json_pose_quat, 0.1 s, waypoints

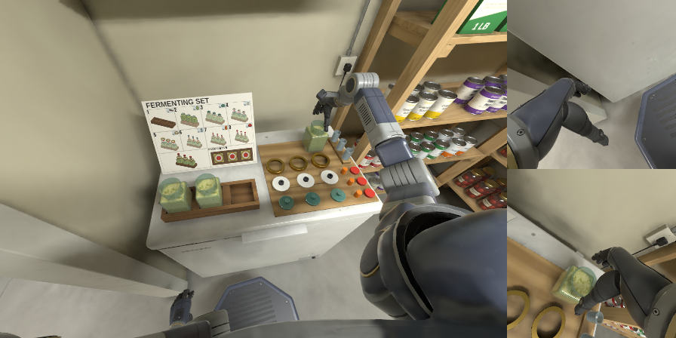R 648 -455 1015, 0 0 -100, 100 -10 0, 96, tips 15 -12 123, 21 106 124, 4 106 126, -13 107 121, -28 102 104. L 171 236 521, 0 0 -100, -100 1 0, 96, tips 15 12 123, 21 -106 124, 4 -106 125, -13 -107 122, -28 -104 102. Base. Head -14 52. Camera 106 -20 1483, 60 -15 -79, -25 -97 0
{"right": {"position": [0.648, -0.455, 1.015], "rotation": [0.000, -0.740, -0.672, -0.001], "gripper": 0.096, "thumb": [0.015, -0.012, 0.123], "index": [0.021, 0.106, 0.124], "middle": [0.004, 0.106, 0.126], "ring": [-0.013, 0.107, 0.121], "little": [-0.028, 0.102, 0.104]}, "left": {"position": [0.171, 0.236, 0.521], "rotation": [0.002, -0.705, 0.710, 0.000], "gripper": 0.096, "thumb": [0.015, 0.012, 0.123], "index": [0.021, -0.106, 0.124], "middle": [0.004, -0.106, 0.125], "ring": [-0.013, -0.107, 0.122], "little": [-0.028, -0.104, 0.102]}, "base": [0.000, 0.000, 0.000], "head": [-0.250, 0.901]}

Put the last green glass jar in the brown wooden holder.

{"right": {"position": [0.648, -0.454, 1.007], "rotation": [-0.004, -0.740, -0.672, -0.003], "little": [-0.028, 0.104, 0.102]}, "left": {"rotation": [-0.001, -0.707, 0.707, 0.000]}, "base": [0.000, 0.000, 0.001], "head": [-0.233, 0.887]}
